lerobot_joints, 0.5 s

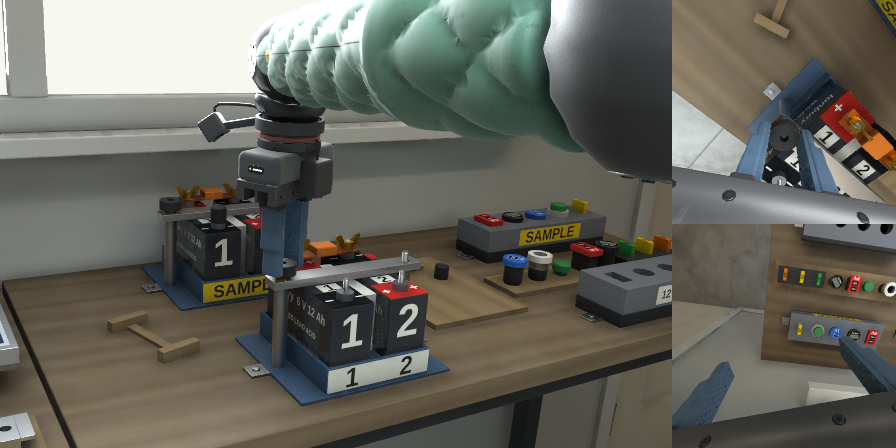R joints 119 59 -99 114 -70 99 -124, 661 -300 344, 0 0 -100, 0 100 0, 110. L joints 110 65 -113 101 97 -83 -137, 762 470 127, 0 0 -100, 16 -99 0, 29. Torso joints 571. Base. Camera 250 1044 400, 59 -76 -29, -78 -63 6
{"right_j1.pos": 119.4, "right_j2.pos": 58.9, "right_j3.pos": -98.9, "right_j4.pos": 114.1, "right_j5.pos": -69.8, "right_j6.pos": 98.6, "right_j7.pos": -124.4, "right_grip.pos": 100, "left_j1.pos": 109.5, "left_j2.pos": 64.9, "left_j3.pos": -112.9, "left_j4.pos": 101.1, "left_j5.pos": 96.7, "left_j6.pos": -83.0, "left_j7.pos": -136.5, "left_grip.pos": 26, "t1.pos": 571.1, "forward.pos": 0.0, "left.pos": 0.0, "turn_left.pos": 0.0}

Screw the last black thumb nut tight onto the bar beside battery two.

{"right_j1.pos": 119.4, "right_j2.pos": 58.9, "right_j3.pos": -98.9, "right_j4.pos": 114.1, "right_j5.pos": -69.8, "right_j6.pos": 98.6, "right_j7.pos": -124.4, "right_grip.pos": 100, "left_j1.pos": 110.1, "left_j2.pos": 64.8, "left_j3.pos": -112.2, "left_j4.pos": 101.1, "left_j5.pos": 97.3, "left_j6.pos": -84.2, "left_j7.pos": -136.7, "left_grip.pos": 34, "t1.pos": 571.2, "forward.pos": 0.0, "left.pos": 0.0, "turn_left.pos": 0.0}
